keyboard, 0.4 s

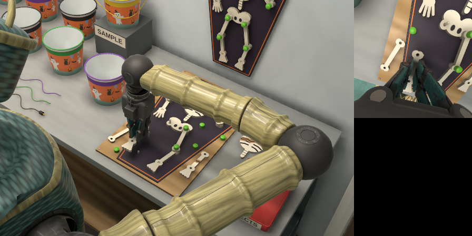R -68 998 950, 0 100 1, 87 1 -49, 11. Camera 1057, 3 70 71, 100 -5 0

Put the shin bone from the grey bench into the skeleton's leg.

> d13 f2 s6 q5 x11
